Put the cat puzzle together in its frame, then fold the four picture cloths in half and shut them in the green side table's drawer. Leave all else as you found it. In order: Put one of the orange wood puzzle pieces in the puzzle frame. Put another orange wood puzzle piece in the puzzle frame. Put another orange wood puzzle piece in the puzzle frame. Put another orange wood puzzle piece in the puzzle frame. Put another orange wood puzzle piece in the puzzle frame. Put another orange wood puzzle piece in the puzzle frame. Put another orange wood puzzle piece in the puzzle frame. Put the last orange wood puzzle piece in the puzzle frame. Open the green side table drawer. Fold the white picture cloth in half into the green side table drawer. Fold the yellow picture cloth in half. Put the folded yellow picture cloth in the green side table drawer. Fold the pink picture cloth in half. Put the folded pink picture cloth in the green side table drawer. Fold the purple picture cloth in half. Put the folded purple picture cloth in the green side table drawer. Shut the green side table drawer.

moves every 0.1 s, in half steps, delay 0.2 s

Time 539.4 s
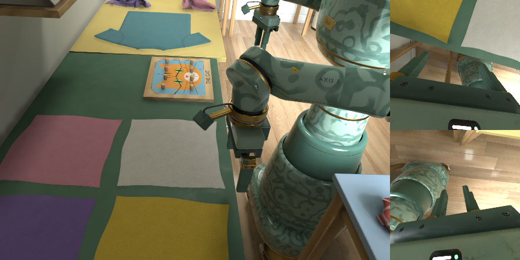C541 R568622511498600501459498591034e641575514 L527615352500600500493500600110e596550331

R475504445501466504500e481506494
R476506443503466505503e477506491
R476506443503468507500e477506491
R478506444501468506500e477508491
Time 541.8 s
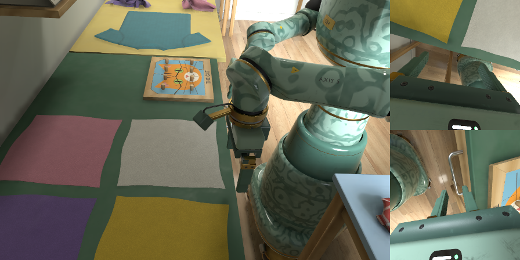C541 R541642452477597499403477497032e608579498 L527615352500600500493500600110e596549331

R500536502499502516496e515502507
R500532500499500516500e510502510
R498522502499500512500
R500510502
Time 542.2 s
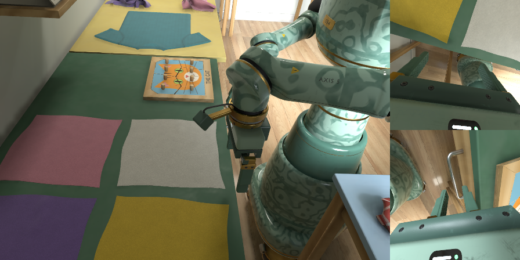C541 R541649452467595499406467498031e611579499 L527615352500600500493500600110e596550331

R502502500
hold
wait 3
R500502500
R498506500
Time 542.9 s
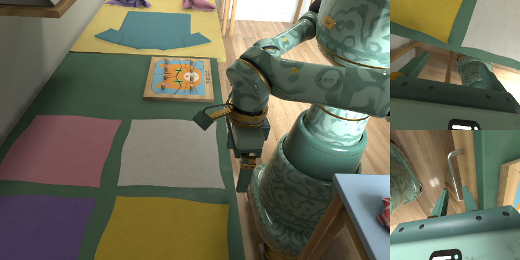C541 R541650452466594499406466498031e612579498 L527615352500600500493500600110e596549331

R496508499
R496510499
R496510499e489500506
R496508501e486500507
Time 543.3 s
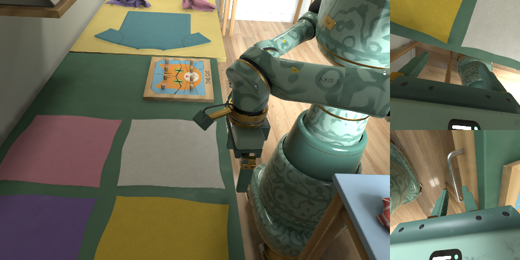C541 R540652452466594499406466498031e611579498 L527615352500600500493500600110e596549331

R496510501
R498510500
R498510500
R496510499
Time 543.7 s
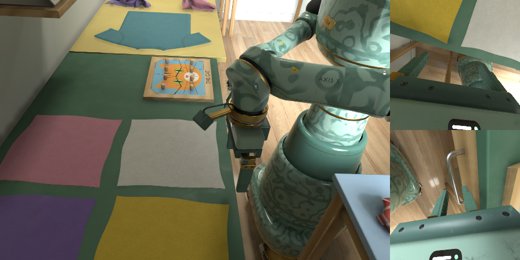C541 R539654452466594499406466498031e609579498 L527615352500600500493500600110e596549331

R496508499
R496508501
R496510499
R498510500
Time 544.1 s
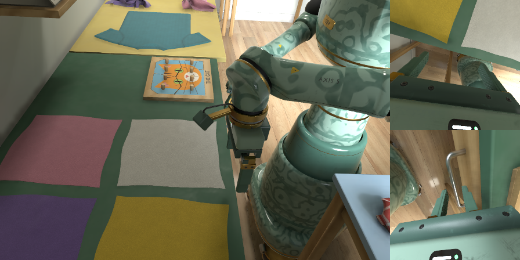C541 R538656452466594499406466498031e608579497 L527615352500600500493500600110e596549331

R498510500e489500506
R496510501e486500507
R496508501e490498500
R498510500
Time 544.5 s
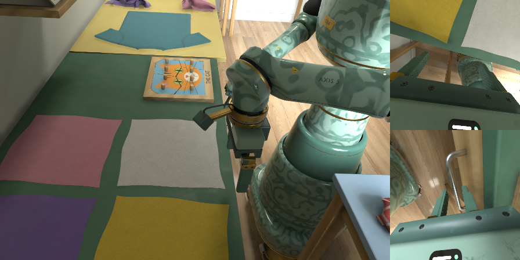C541 R537659451466594499406466498031e605579497 L527615352500600500493500600110e596550331

R496510499
R496510499
R498506500
hold
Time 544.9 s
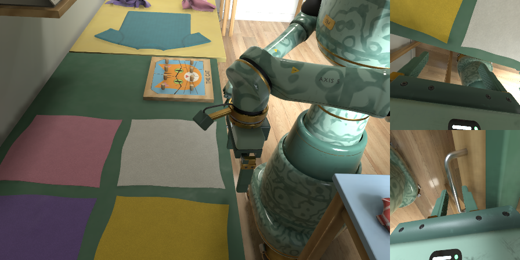C541 R537661451466594499406466498031e604578495 L527615352500600500493500600110e596549331

hold
R500500500500500500477
hold
hold
hold
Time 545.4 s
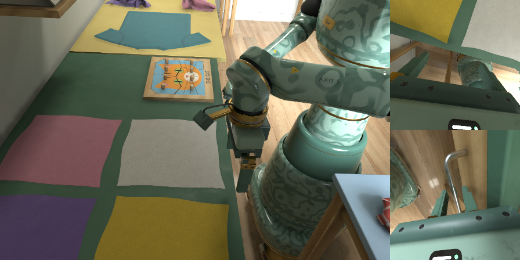C541 R536661451466594499406466498009e603578495 L527615352500600500493500600110e596549331

hold
R502500500500500500497
R502500500500500500505
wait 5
R504500501
R508500502
R512500501
R514500501
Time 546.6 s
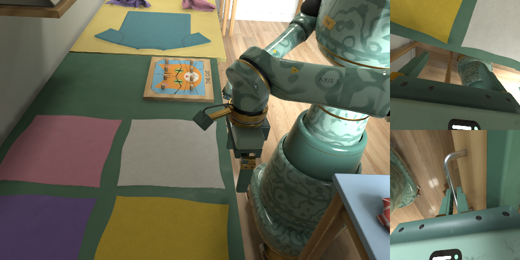C541 R537661451466594499406466498010e604578496 L527616352500600500493500600110e596549331

R514500501
R514500501
R512500501
R512500503
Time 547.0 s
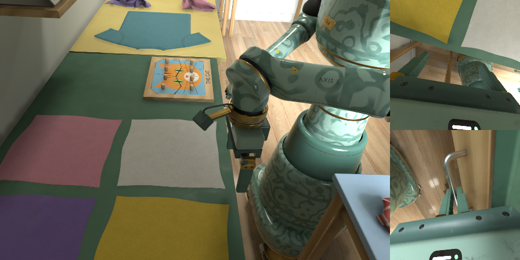C541 R540661451466594499406466498010e607578496 L527615352500600500493500600110e596549331

R512500503500502500500
R514500503
R514500501
R512500503
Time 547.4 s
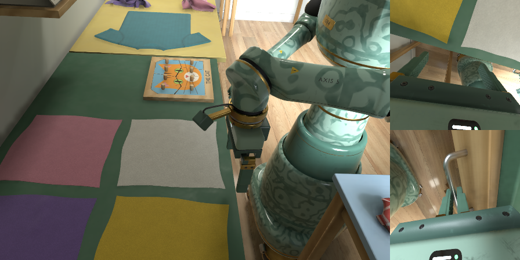C541 R542661451466594499406466498010e609579497 L527616352500600500493500600110e596549331

R512500503498502498500
R514500503
R516500503
R514500503500502498500
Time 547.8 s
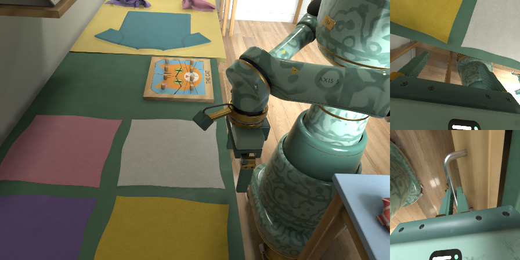C541 R544661451466594499406466498010e611579497 L527616352500600500493500600110e596549331

R514500503501502496500
R514500503499502496500e500502508
R514500503499502496500
R514502503
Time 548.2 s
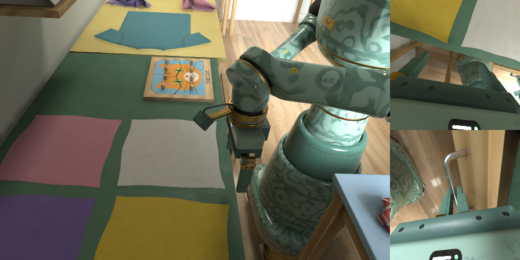C541 R547661451468595499405468498010e612579498 L527616352500600500493500600110e596550331

R514502503499502496500
R516502503
R514502503501502496500
R514502503501502496500
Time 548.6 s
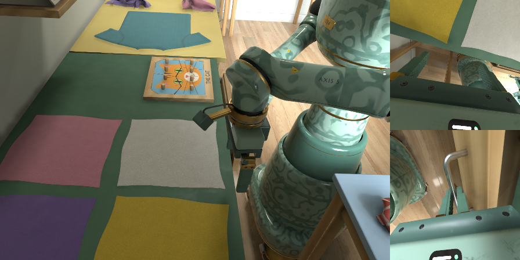C541 R549661451470595499405470498010e613579499 L527615352500600500493500600110e596550331

R514502503499500496500
R516502503499500496500
R514502503
R514502503501502496500
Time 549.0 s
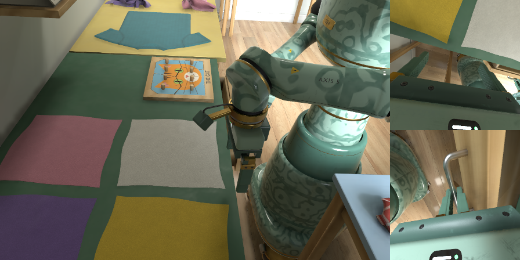C541 R553661451473596499404473498010e614579499 L527616352500600500493500600110e596550331

R516502503
R516502503499502496500
R514502503499502496500
R514502503501502496500
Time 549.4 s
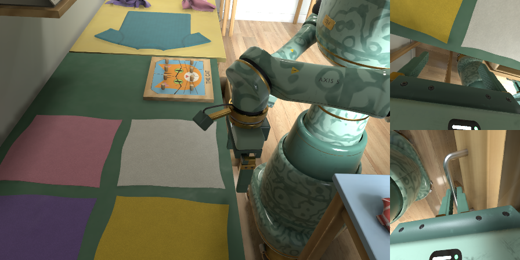C541 R555661452475597499403475498010e616579500 L527616352500600500493500600110e596550331

R514502503501502496500
R514502503499502496500
R516502503499502496500
R516502503
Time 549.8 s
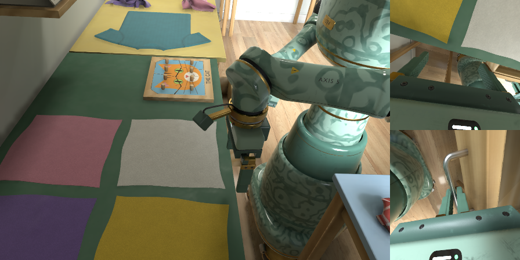C541 R557661452476597499403476498010e617579500 L527616352500600500493500600110e596550331

R514502503501502496500
R514502503
R514502503499502496500e500500508
R516502503499502496500
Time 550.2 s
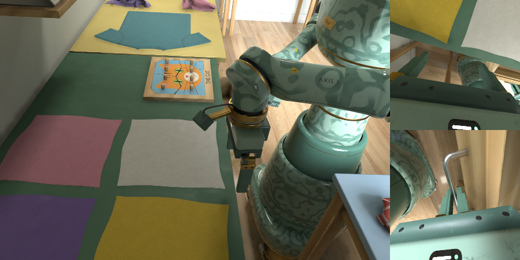C541 R561661452479598499402479498010e619579500 L527615352500600500493500600110e596550331

R514502503499502496500
R514502503
R514502503501500496500
R516502503501500496500
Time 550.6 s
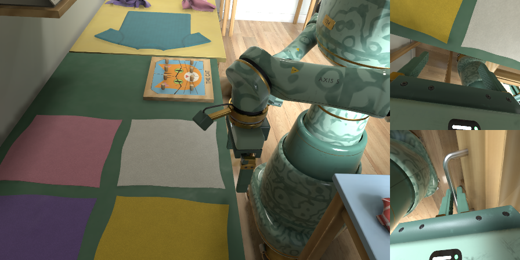C541 R563661452481598499402481498010e619579501 L527615352500600500493500600110e596549331

R516502503499502496500
R514502503499502496500
R514502503501502496500
R514502503501502496500
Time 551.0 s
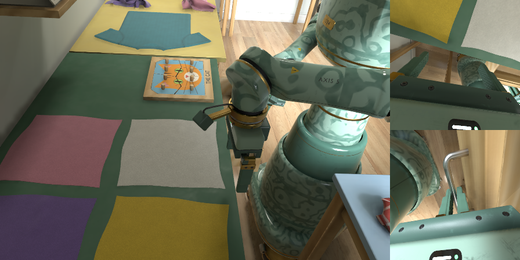C541 R566661452484599499401484498010e620579501 L527615352500600500493500600110e596549331

R514502503
R514502503499502496500
R516502503
R516502503501502496500
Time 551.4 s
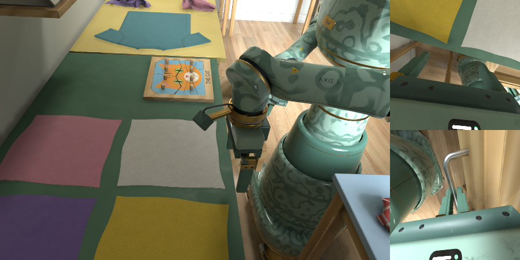C541 R569661452486599499401486498010e622579502 L527615352500600500493500600110e596549331

R516502503501502496500
R514502503501502496500
R514502503499502496500
R514502503499502496500
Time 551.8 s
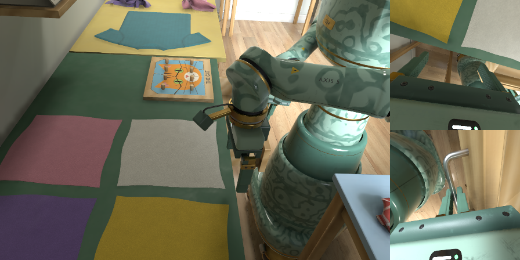C541 R572661452488599500401488498010e623579502 L527615352500600500493500600110e596549331

R514502503
R514502503501500496500
R514502503e498502508
R514502503501502496500
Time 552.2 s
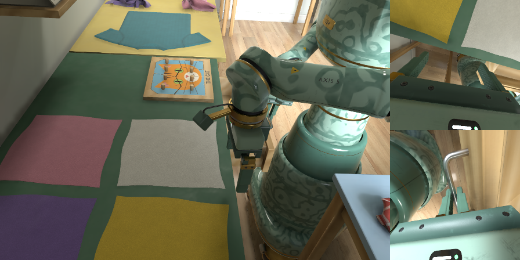C541 R574661452490599499401490498010e624579502 L527615352500600500493500600110e596549331

R514502503499502496500
R516502503499502496500
R516502503501502496500
R516502503501502496500
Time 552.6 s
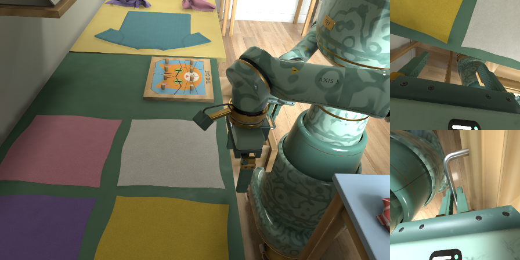C541 R576661452492600499400492498010e625579503 L527615352500600500493500600110e596550331

R514502503
R514502503501502496500
R516502503
R516502503499500496500
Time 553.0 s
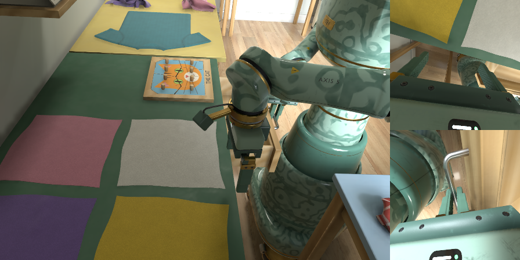C541 R580661452495600500400495498010e626579503 L527615352500600500493500600110e596550331

R514502503499500496500
R514502503501502496500
R516502503501502496500
R516502503501502496500
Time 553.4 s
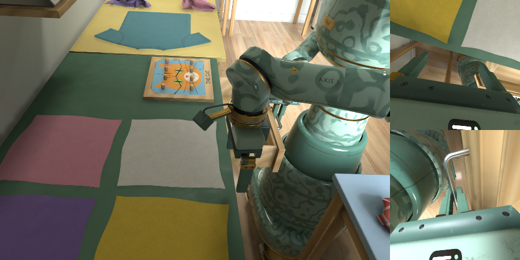C541 R582661452497600499400497498010e627579503 L527615352500600500493500600110e596550331

R516502503
R514502503
R513502505498502498500
R513502505
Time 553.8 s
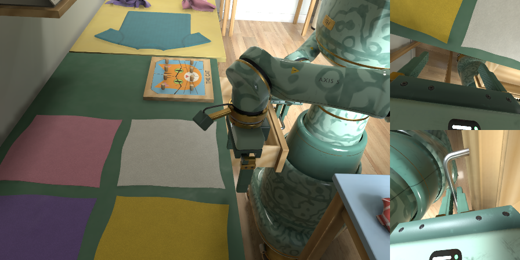C541 R585661452499600500400499498010e629579503 L527615352500600500493500600110e596550331

R513502505
R513502505
R511502505
R507502504
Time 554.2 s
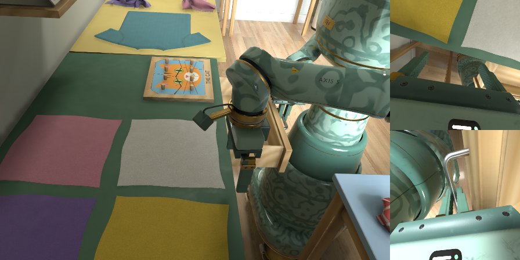C541 R587661452499600499400499498010e630578504 L527616352500600500493500600110e596550331

hold
hold
R500500500500500500500
hold
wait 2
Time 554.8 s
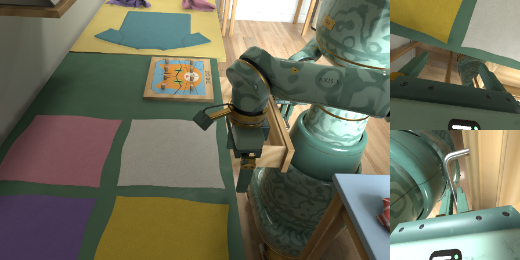C541 R588661452500600499400499498010e631578504 L527615352500600500493500600110e596550331

R500500500500500500520
hold
hold
hold
hold
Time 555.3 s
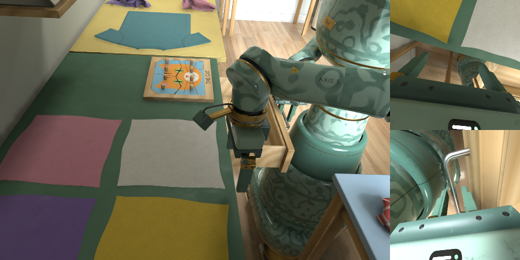C541 R588661452500600499400500498030e631578504 L527615352500600500493500600110e596550331

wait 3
R502490502500502500500 L498500502500508500500
R501478504 L493502503500518500493
R499466504 L489502504500528500500
R498458500 L487504505500534500496
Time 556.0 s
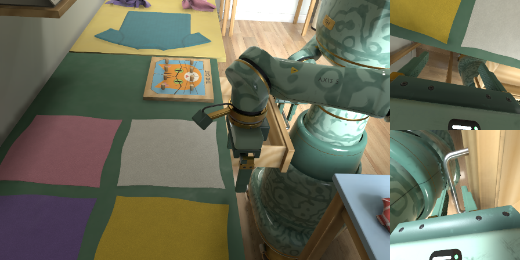C541 R588658453499600499400499499030e632578505 L526616352500600500502500600103e595550332

R498454500 L485504505500538500500
R498452500502500498500e495502513 L485504503500538500495
R496454499e491502512 L485504505500536500500
R494454499500500500504e492500510 L485504505500536500496
